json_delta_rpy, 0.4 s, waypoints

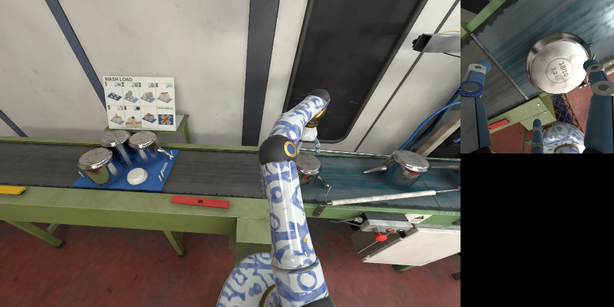R 613 -127 188, 0 0 -100, -88 -48 0, 142, tips 0 -87 144, 75 43 144, -75 43 144. Base. Camera 23 156 705, 73 4 -68, 6 -100 0

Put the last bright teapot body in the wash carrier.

{"arm": {"position": {"x": -13.6, "y": -44.4, "z": 1.1}, "rotation": {"roll": -0.3, "pitch": -0.1, "yaw": -5.0}, "thumb": {"thumb_x": 0.0, "thumb_y": -8.3, "thumb_z": -5.5}, "index": {"index_x": 7.6, "index_y": 4.6, "index_z": -6.2}, "middle": {"middle_x": -7.4, "middle_y": 4.5, "middle_z": -6.2}}, "base": {"forward": 0.0, "left": 0.1, "turn_left": 0.0}}
